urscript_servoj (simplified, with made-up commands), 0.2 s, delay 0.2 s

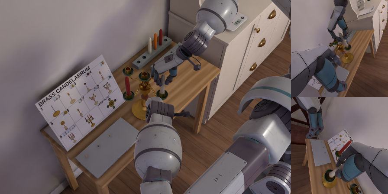R joints 108 29 -111 124 47 -53 67, 533 103 313, 5 -1 -100, 71 71 3, 7, tips 22 44 153, 30 73 154, 5 71 154. L joints 47 93 -53 143 63 -43 24, 416 290 321, 0 0 -100, -82 57 0, 65, tips 22 -15 153, 30 -100 155, 5 -100 155. Torso joints 551. Base. Camera -68 888 1485, 41 -45 -79, -75 -67 -1
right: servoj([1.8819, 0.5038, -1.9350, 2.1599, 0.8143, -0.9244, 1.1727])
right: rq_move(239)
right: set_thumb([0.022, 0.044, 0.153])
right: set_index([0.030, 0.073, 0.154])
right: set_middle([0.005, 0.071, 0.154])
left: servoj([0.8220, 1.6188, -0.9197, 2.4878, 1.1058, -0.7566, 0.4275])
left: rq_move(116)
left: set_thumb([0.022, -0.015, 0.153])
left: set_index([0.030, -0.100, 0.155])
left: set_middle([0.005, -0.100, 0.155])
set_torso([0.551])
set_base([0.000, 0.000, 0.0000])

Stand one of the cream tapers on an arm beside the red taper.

right: servoj([1.8822, 0.5039, -1.9342, 2.1606, 0.8168, -0.9255, 1.1720])
right: rq_move(231)
right: set_thumb([0.022, 0.043, 0.153])
right: set_index([0.031, 0.075, 0.154])
right: set_middle([0.005, 0.073, 0.155])
left: rq_move(117)
left: set_thumb([0.021, -0.015, 0.153])
set_base([0.000, 0.000, 0.0002])
